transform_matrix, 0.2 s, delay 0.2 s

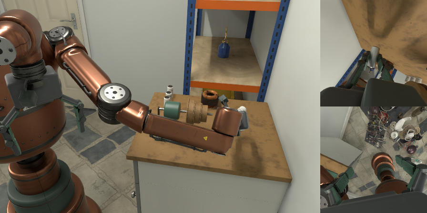R 505 74 1164, 0 0 -100, 0 -100 0, 138. L 562 733 987, -36 75 -55, -73 -60 -33, 28. Camera 1043 42 1556, -71 47 -53, 55 83 0
right matrix: 1.000 0.001 -0.002 0.505 0.001 -1.000 0.000 0.074 -0.002 0.000 -1.000 1.164; gripper: 0.138
left matrix: 0.582 -0.728 -0.363 0.562 -0.282 -0.599 0.749 0.733 -0.763 -0.334 -0.554 0.987; gripper: 0.028

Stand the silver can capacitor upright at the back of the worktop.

right matrix: 1.000 0.001 -0.001 0.505 0.001 -1.000 0.000 0.074 -0.001 0.000 -1.000 1.164
left matrix: 0.291 -0.911 -0.291 0.585 -0.378 -0.389 0.840 0.717 -0.879 -0.135 -0.458 0.970; gripper: 0.000
